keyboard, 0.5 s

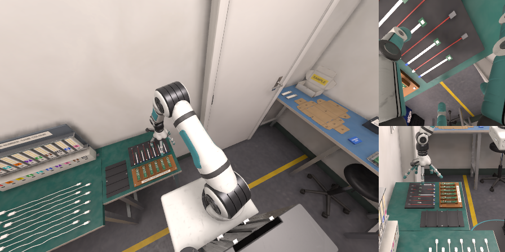R -202 865 553, 0 100 0, 91 0 41, 154, tips 0 -84 147, 113 -37 129, 51 69 147, -51 69 147, -113 -37 129. Base. Camera 1731, 0 77 63, 100 0 0

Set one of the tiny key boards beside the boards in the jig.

> a3 f32 w7 x34 thumb 0 10 0 middle -10 -14 0 ring 10 -14 0
